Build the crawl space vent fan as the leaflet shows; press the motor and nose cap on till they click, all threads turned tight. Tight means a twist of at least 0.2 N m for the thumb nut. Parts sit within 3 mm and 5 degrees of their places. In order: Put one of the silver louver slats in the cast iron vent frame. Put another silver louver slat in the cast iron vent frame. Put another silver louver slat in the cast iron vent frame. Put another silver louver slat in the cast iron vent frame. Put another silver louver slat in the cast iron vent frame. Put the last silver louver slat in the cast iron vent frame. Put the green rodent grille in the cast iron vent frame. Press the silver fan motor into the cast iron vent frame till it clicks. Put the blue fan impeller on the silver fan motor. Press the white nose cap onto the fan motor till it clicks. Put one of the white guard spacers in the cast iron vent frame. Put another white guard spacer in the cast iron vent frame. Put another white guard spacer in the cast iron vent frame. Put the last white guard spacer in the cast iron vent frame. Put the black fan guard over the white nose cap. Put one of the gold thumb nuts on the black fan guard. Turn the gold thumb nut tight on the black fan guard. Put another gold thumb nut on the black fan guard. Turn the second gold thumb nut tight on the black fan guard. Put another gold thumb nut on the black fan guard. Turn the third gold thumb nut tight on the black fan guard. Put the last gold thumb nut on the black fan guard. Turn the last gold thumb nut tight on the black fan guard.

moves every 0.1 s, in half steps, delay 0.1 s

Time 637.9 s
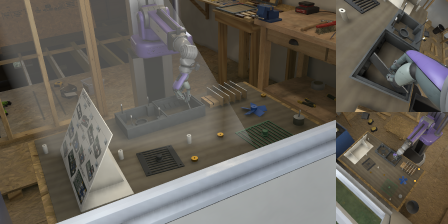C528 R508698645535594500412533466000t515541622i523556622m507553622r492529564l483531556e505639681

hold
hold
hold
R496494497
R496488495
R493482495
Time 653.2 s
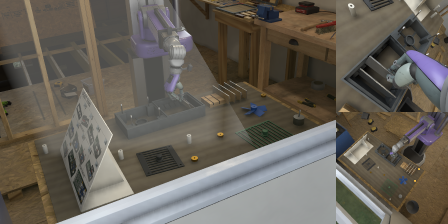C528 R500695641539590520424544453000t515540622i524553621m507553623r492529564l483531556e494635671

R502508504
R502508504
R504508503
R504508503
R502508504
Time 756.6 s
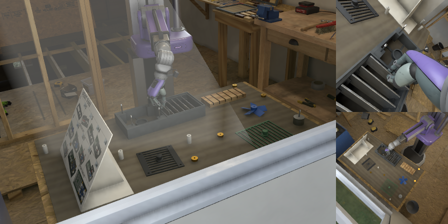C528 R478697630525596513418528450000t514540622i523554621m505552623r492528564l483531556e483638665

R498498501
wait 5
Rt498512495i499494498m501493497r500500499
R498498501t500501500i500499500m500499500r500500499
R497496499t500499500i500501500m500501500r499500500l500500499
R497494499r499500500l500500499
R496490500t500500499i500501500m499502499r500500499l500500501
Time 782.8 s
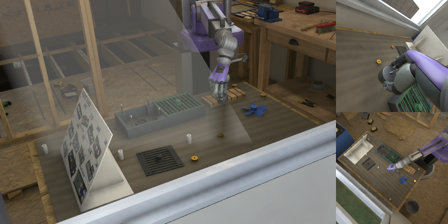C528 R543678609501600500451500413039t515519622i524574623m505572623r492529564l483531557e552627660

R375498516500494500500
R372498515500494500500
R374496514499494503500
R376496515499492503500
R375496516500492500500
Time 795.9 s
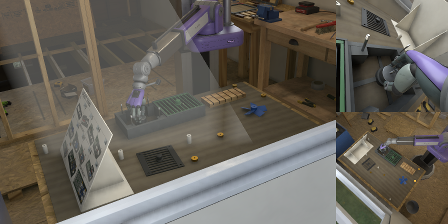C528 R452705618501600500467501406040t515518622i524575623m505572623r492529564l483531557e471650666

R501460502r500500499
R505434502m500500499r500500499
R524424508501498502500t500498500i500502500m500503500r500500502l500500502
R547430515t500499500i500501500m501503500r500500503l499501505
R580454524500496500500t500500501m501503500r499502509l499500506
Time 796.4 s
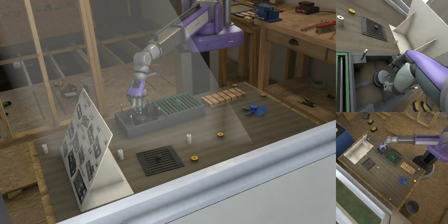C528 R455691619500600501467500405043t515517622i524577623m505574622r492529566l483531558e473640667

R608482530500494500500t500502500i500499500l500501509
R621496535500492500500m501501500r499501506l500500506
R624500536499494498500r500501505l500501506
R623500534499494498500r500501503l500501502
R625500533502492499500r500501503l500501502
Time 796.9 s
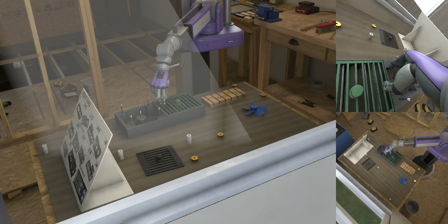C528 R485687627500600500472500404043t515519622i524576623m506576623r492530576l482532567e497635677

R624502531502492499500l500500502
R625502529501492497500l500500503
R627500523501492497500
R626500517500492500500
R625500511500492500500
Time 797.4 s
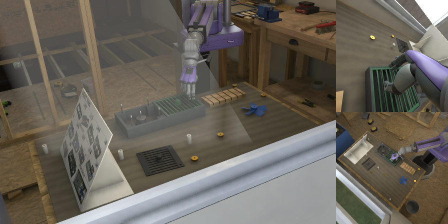C528 R518688635499600500479500402042t515519622i524576623m506576623r491531578l482532570e524635687

R626500504501492497500
R591500500
R542500500
hold
hold
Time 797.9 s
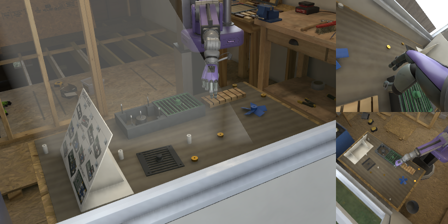C528 R541688636499600500483500401042t515519622i524576623m506576623r491531578l482532570e543635689

hold
hold
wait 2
R497500499
hold
hold
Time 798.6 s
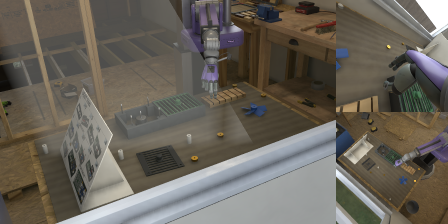C528 R541688636500600501483501401042t515519622i524576623m506576623r491531578l482532570e543635689

hold
R504480500
R513464498500498500500
R546468498500496500500
R579480498500496500500
R599492499500494500500
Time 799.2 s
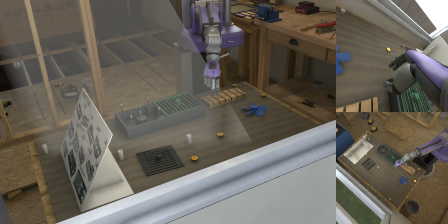C528 R545683636500600500484500401042t515519622i524576623m506576623r491531578l482532570e546631689

R607498497500492500500
R609500496500494500500
R607500497499494498500
R604504499499492498500
R592512498499494498500
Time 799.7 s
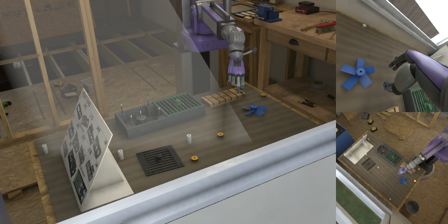C528 R574682635499600500490500401042t515519622i524576623m506576623r491531578l482532570e568630687

R564532498501496497500
R535552499
R513556500499498498500
R501548502
R496534502
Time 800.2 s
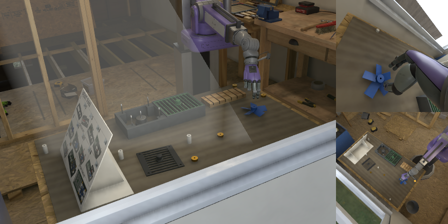C528 R589692635499600500493500400042t515519622i524576623m506576623r491531578l482532570e580638686

R496520500
R498510501
R498504501
hold
hold
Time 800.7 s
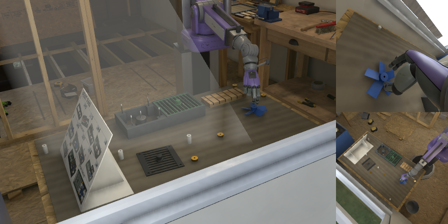C528 R589698635500600500494500400042t515519622i524576623m506576623r491531578l482532570e579643686

hold
R498508501
R498518501
R498524501
R497524499500502500500
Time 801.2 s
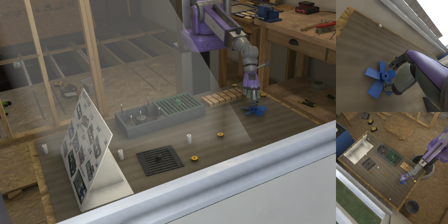C528 R589701635500600500494500400042t515519622i524576623m506576623r491531578l482532570e579645686

R497524499
R498524501
R500520500
R499514498
hold
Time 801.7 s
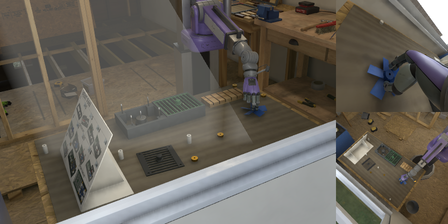C528 R589707634500600500493500400042t515519622i524576623m506576623r491531578l482532570e580650686

hold
Rt500501500i500498500m500500501
Rt500504500i500495500m500496501
Ri500495500
Rt500504500i500494500m500495500
Rt500504500i500494500m500494500
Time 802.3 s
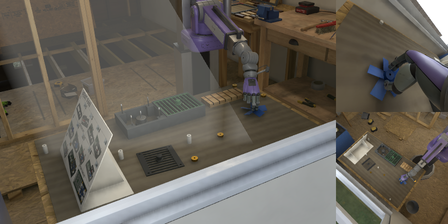C528 R589707634500600499493499400036t515522622i524572623m507574623r491531578l482532570e580651685

Ri500494500m500494500
Rt500504500i500494500m500495500
Rt500499500i500494500m500494500
Ri500494499m500494500
Ri499500500m500495500
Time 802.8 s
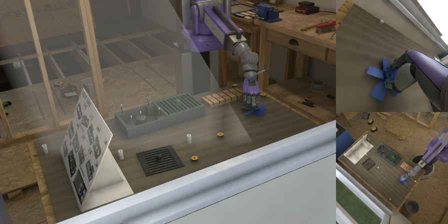C528 R589708634500600500493500400026t515524622i524564623m507566623r491531578l482532570e580651685

Ri499501500m500495500
Rm500495500
Rm500495500
Rt501507499i500497500m500498499r500500499
Rt501512498i500495499m499498498r500499496l501499497
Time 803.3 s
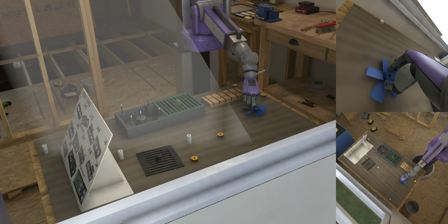C528 R589708634500600500493500400025t515522622i524564623m507560624r491531578l482532570e580651685

Rl502499496
Rt500511498i499495499m499494498r500499496
Ri499493499m500493498r500499496l502500496
Rr500499496l501499496
Rt501510497r500499496
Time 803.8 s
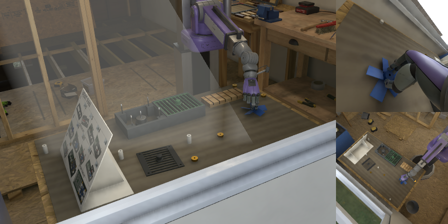C528 R589708634500600500493500400021t515525622i524562623m506560623r492530574l483531565e580651685

Rt501511497i499495499m500495498r500499496l501499496
R498496501t501512497r500499496l501500496
R498472501
R498442501r500499496l500500498
R498410501
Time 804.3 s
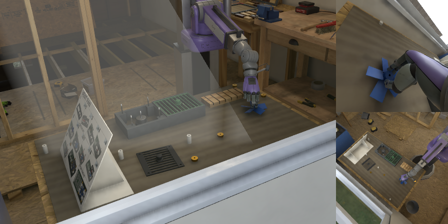C528 R589704634500600500493500400021t515524622i524561623m506560623r492529569l484530559e580649685

R496388502t501513497r500500496l500501498
R482388500500502500500t501514496i499494499m500494497
R461408497t501516495i499493498r500500497
R425444492500506500500m499493497r500500497
R394476487500508500500m499493497
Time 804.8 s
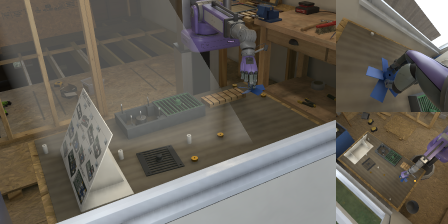C528 R583678634500600500491500400021t515525622i524562623m507560623r492528565l483531557e576628686

R378494486500508500500i498492498
R373498486500508500500
R371500486500508500500
R371500486500510500500
R371498486499510503500
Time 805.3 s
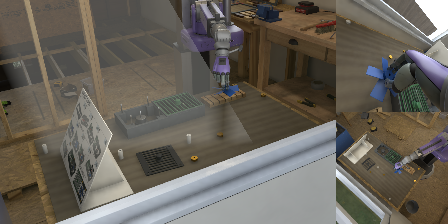C528 R550677629501600500484501401021t514525622i524562623m506561623r492528564l483531556e553626683

R373498486499508503500
R373498486499508503500
R371498486501510502500
R374498487501510502500
R373500486498510501500
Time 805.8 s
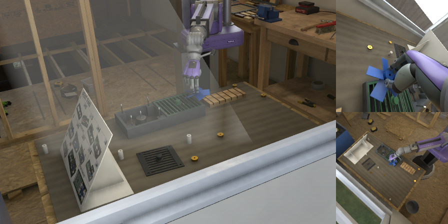C528 R516677625501600501476501403021t514525622i524562623m506561623r492528564l483531556e527626678

R373500486498510501500
R373498486499508503500
R373498486501508502500
R373498486501510502500
R375498485499510503500
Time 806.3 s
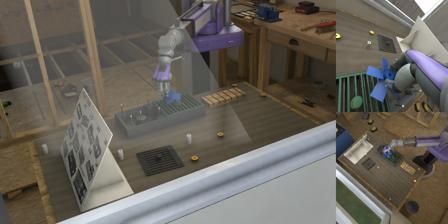C528 R481677621501600501468501405021t514525622i524562623m506561623r492528564l483531556e499626672

R378500486498508501500
R395508489498508501500
R416518492501506502500
R451532495501504502500
R481540498
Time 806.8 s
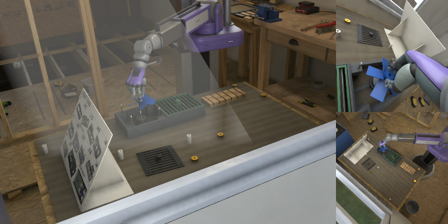C528 R453680617501600501462501408021t514525622i524562623m506561623r492528564l483531556e475628666

R496532502
R501518502t501510498i499493499m500495498
R503510501
R503506501
Rt501511497i499494499
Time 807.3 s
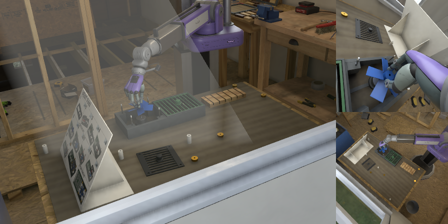C528 R452687617500600501461501408021t514524622i524562623m506560623r492528564l483531556e473634665

hold
hold
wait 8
R501500502500502500500
R503502501499504498500
R503506501499504498500
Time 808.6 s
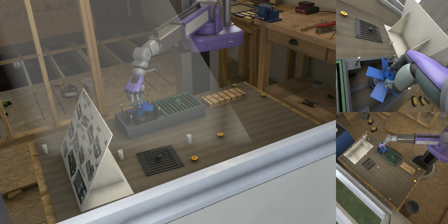C528 R452687617500600501461501408021t514524622i524561623m506560623r492528564l483531556e473635665

R500506500
R500506500499502498500
R501506502
R501506502
R501506502
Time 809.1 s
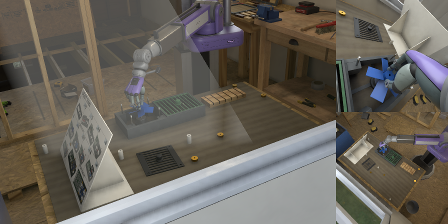C528 R453689617502600500459501409021t514524622i524561623m506560623r492528564l483531556e473637665

R501506502
hold
hold
hold
R501504502
R500510500
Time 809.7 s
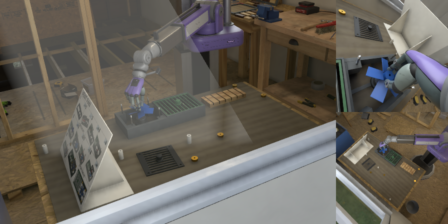C528 R452691617502600500459501409021t514524622i524561623m506560623r492528564l483531556e473638665

R500516500
R501520502
R501520502
R500518500
R500512500
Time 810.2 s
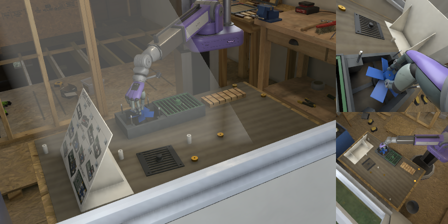C528 R452696617502600500459501409021t514524622i524561623m506560623r492528564l483531556e473642665

R501508502
hold
hold
Rt502510498i499496499m500497499
R500498500t501503500i500499500m500499500r500500499
R500496500t500499500i500501500m500501500r500499500
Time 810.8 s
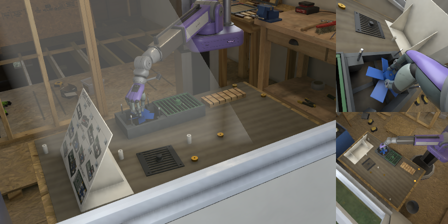C528 R452698617502600500459501409021t514524622i524562623m506560623r492528564l483531556e473644665

R503492501r499500500
R506470499501498502500r500500499
R518450496m500501500r500500499
R551456486498494501500t500498500i500502500m500503500
R586472476496490500500t501496499i500506500m500506499r500501502l500500502
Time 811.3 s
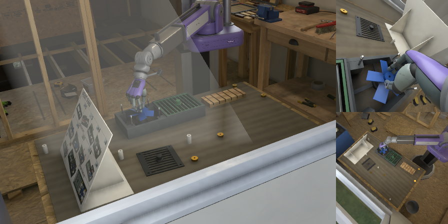C528 R455691616501600500460501408025t514523622i524563623m506563623r492528565l483531556e474639664

R608488470496488502500t501497500i500509500m500509500r500501506l499500505
R616496469496486502500t501500500i500507500m500507500l499500510
R618498468496486500500t500503500r499502509l500500506
R618498468496486500500t500504500i500501500r499502507l500501508
R619500467496486500500l500501506
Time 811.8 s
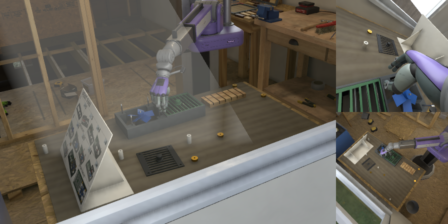C528 R485688608500600497471497404035t515521622i524571623m506571623r492530573l482531564e496637661

R619500467496486500500r500501503
R618500468496486500500
R618500468496486500500l500501502
R619498467496486500500
R618498468496486500500
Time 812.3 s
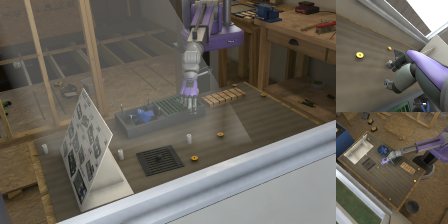C528 R517689598499600493484493402033t515524622i524571623m506572623r492531578l482532570e521638655

R618498468496486500500
R618500468496486500500
R618498468495486498500
R618498468496486497500
R618498468497486499500
